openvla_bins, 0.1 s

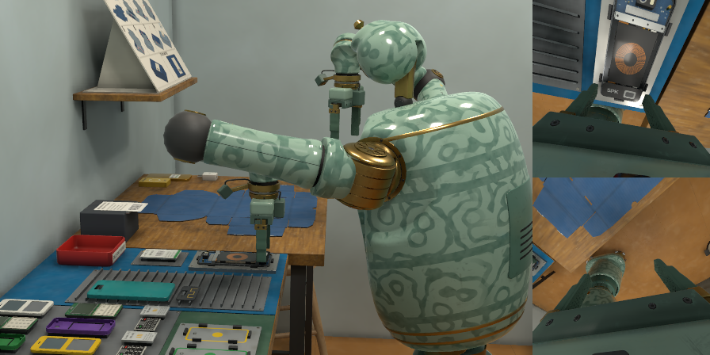R 202 -111 1873, -1 97 23, 52 -19 83, 110. L -6 157 1593, -1 97 23, 9 -23 97, 79. Base. Camera 548, 1 -97 -23

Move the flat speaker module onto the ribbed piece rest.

128 128 128 128 128 128 255 128 129 128 128 128 128 183 128 128 128
